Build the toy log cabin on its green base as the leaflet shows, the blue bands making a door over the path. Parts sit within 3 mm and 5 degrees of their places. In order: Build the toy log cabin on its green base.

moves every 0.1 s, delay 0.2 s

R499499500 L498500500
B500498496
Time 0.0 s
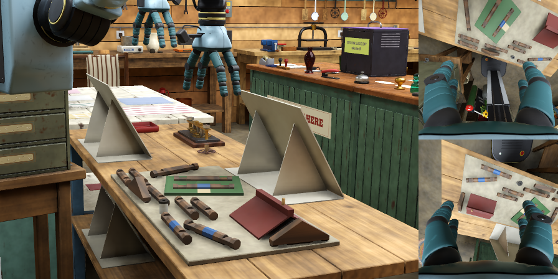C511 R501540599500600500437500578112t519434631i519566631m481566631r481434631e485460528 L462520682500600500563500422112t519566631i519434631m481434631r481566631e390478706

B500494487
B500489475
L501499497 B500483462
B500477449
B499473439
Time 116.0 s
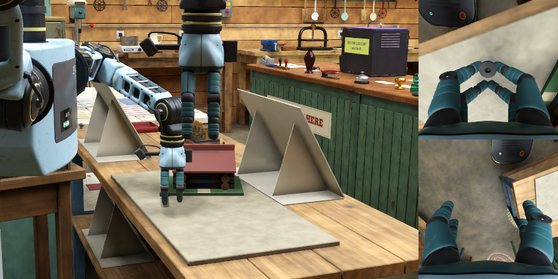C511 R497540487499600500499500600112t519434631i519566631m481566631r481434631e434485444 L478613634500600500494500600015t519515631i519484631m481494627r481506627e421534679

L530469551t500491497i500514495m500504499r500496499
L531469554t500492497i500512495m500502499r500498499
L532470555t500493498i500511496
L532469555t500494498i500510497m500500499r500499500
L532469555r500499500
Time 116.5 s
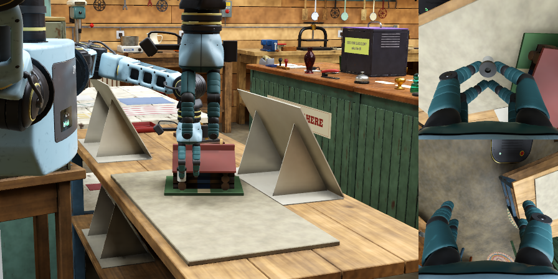C511 R497540487500600500499500600112t519434631i519566631m481566631r481434631e434485444 L488601652500600500495500600015t519515631i519483631m481493628r481507628e418533679

L532469555501501500500i500509497m500499500r500500501
L532470555t500494498
L532470554
L530472551r500500499
L527473547
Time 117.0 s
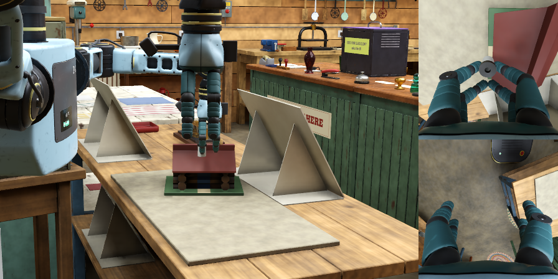C511 R497540487500600500499500600112t519434631i519566631m481566631r481434631e434485444 L500590672499600499496501600016t519515631i519483631m481492628r481507629e424532679

L524477541t500495498i500508497
L521482535i500509497
L515492526t500494498i500511496m500501500r500499500
L510502518t500493497i500513495m500503499r500497499
Lt500492498i500514495m500504499r500496499
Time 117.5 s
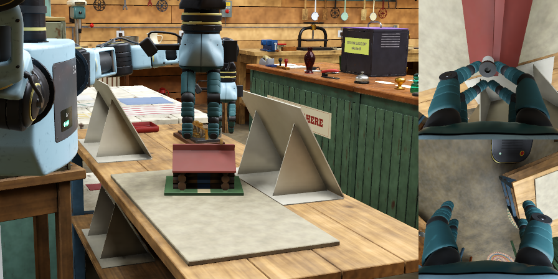C511 R497540487500600500499500600112t519434631i519566631m481566631r481434631e434485444 L511581690499600499496501600016t519515631i519483631m481492628r481507628e436532677

L502505504
Li500513495
Lt500493497i500511496m500502499r500498499
L499499499t500494498i500509497m500499500r500501500
Lt500496499i500507498m500497501r500503501
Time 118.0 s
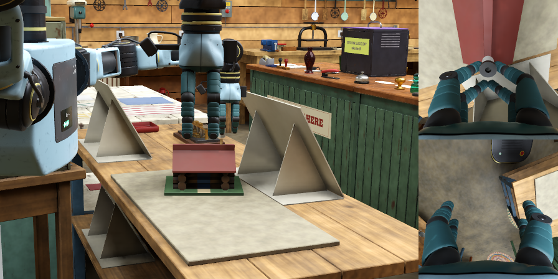C511 R497540487500600500499500600112t519434631i519566631m481566631r481434631e434485444 L513582695499600500496500600015t519515631i519484631m481493628r481506628e439532676

Li500506498
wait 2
L499499498r500501500
hold
Lt500496498i500506498m500499500r500501500
hold
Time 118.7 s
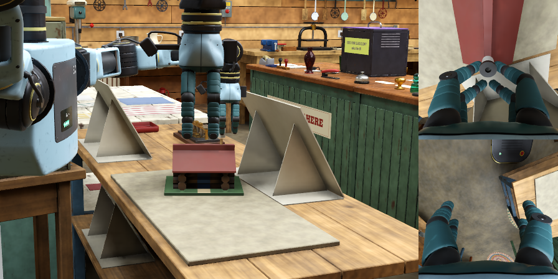C511 R497540487500600500499500600112t519434631i519566631m481566631r481434631e434485444 L513582695500600500496500600016t519516631i519483631m481490629r481509629e439532676

hold
L498500499500501499500t500494498i500511496m500503499r500497499
L497501499500501498500t500491497i500515494m500508497r500492497
Lt500490496i500517493m500509496r500491496
L498501499500500499500i500516494
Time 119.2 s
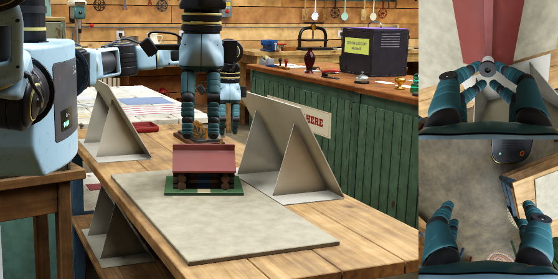C511 R497540487500600500499500600112t519434631i519566631m481566631r481434631e434485444 L513582694500600500496500600016t519515631i519483631m481490629r481510629e439532676

L499502499t500491497i500514495m500504498r500496498
L499504499t500492497i500513495m500503499r500497499
L499506500
L498507500
L498507500m500503499
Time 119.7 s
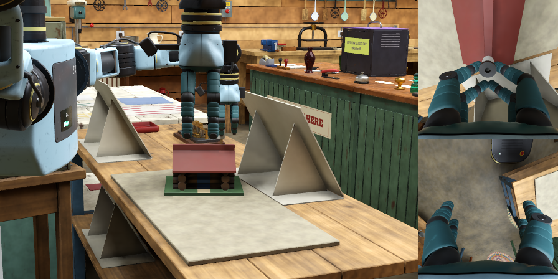C511 R497540487500600500499500600112t519434631i519566631m481566631r481434631e434485444 L513582694501600500497500600015t519515631i519483631m481494627r481506628e438532676

L499507499
L499505499
Lt500493498i500512496m500502499r500498499
hold
hold
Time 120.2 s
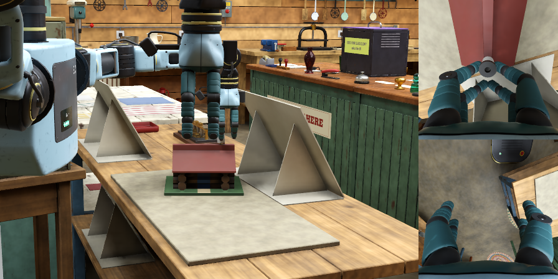C511 R497540487500600500499500600112t519434631i519566631m481566631r481434631e434485444 L513585695501600500497500600015t519515631i519483631m481493628r481506628e438533676

hold
Lt500497499i500506498m500501500r500499500
L499498499t500500499i500501500m500500501r500499500
Lt500502500i500498500m500498500r500502500
L499496499t500504500i500496500m500496500r500504500
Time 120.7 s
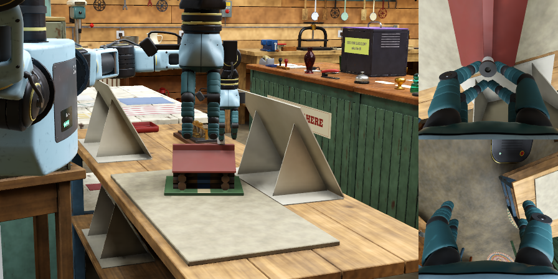C511 R497540487500600500499500600112t519434631i519566631m481566631r481434631e434485444 L513586694501600500497500600016t519515631i519483631m481493628r481507628e438533676

L499489499t500510500i500489500m500487501r500514501
L498480497t500512500i500488500m500484502r500517502
L497471487t500508500i500493500m500485502r500515502
L496467475m500490502r500510502
L493472457m500494501r500506501
